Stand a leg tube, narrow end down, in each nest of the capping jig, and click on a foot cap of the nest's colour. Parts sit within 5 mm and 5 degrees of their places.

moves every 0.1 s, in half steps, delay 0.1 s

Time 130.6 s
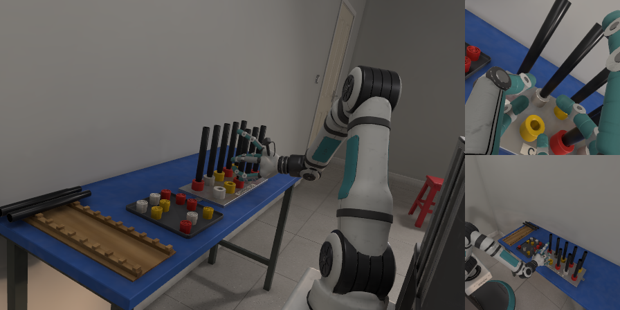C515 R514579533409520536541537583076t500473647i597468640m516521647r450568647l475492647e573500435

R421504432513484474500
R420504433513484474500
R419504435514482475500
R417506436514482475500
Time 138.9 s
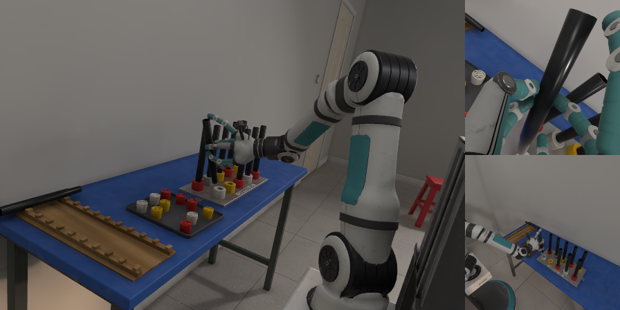C515 R497566522408519535540536584066t500482645i597468640m512517648r450568647l483494647e569494418

R576498568486518528500
R570502574484518526500
R562506577486516525500
R542510567491512519500
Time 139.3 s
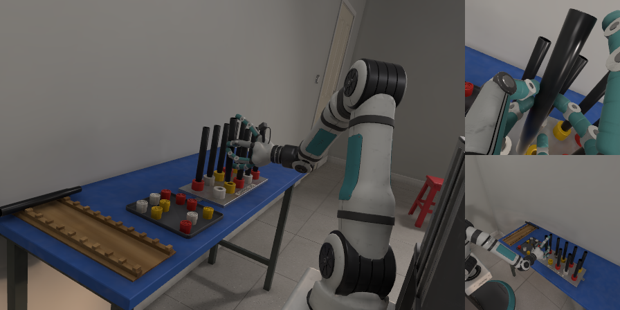C515 R511566536411507544541552575066t500482645i597468640m512517648r450568647l483494647e571497427

R523510553495508512500
R507504528497504506500
R502500507
R500498497500502500500
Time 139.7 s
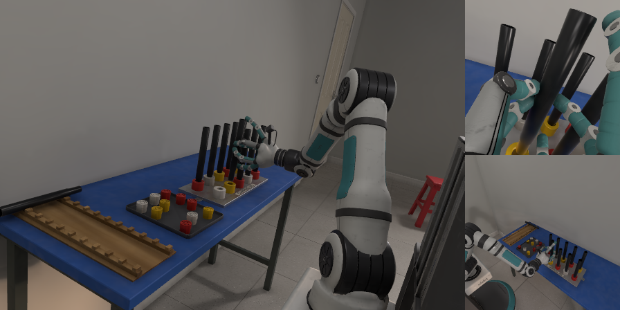C515 R515568546412502548540558571066t500482645i597468640m512517648r450568647l483494647e572501437

R500498497
R499498499
R496506496500500497500
R494514495498500496500
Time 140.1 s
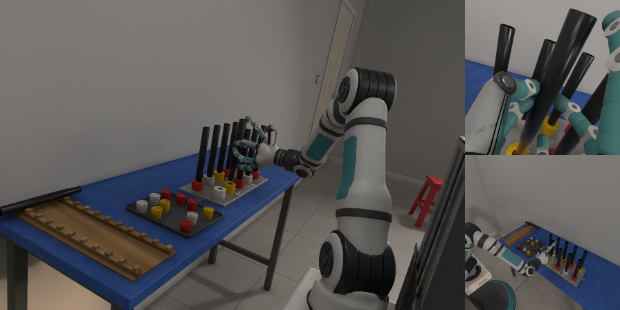C515 R515568546413503549541558570066t500482645i597468640m512517648r450568647l483494647e572501437

R496516496
R499516499
R499516499
R500514497
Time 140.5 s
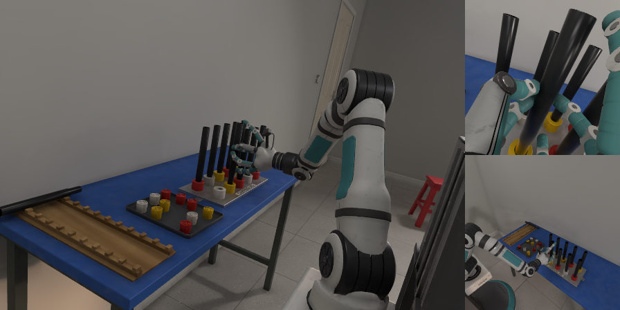C515 R514572545413504549542558570066t500482645i597468640m512517648r450568647l483494647e571502439

R500508497
R501502499
hold
hold
hold
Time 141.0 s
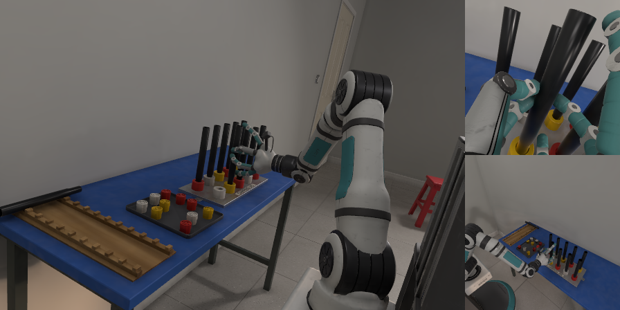C515 R514574545413504549542558570066t500482645i597468640m512517648r450568647l483494647e571503440

hold
R500498497
R498498496
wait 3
R500512497
